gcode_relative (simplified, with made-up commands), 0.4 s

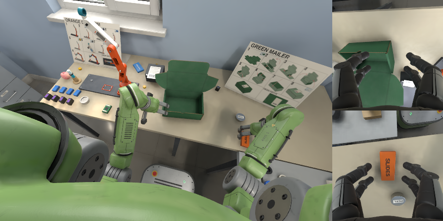R 416 -369 41, 0 1 -100, 8 100 1, 70, tips 18 -43 147, 18 43 147, -18 43 146, -18 -43 146. L 421 140 140, 40 -21 -89, 9 98 -19, 83, tips 18 49 147, 18 -49 147, -18 -49 147, -18 49 147. Base. Camera 96 15 726, 48 12 -87, 24 -97 0

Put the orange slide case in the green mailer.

T1 G91 G1 X-1.3 Y-0.2 Z-13.0 A-0.1 B0.2 C-0.5 S59.9
T1 M100 (thumb) -0.2 5.5 0.0
T1 M100 (index) 0.0 -5.3 0.0
T1 M100 (middle) 0.0 -5.3 0.0
T1 M100 (ring) 0.0 5.2 0.0
T2 G91 G1 X-0.2 Y0.4 Z0.4 A0.0 B0.0 C0.0 S83.5
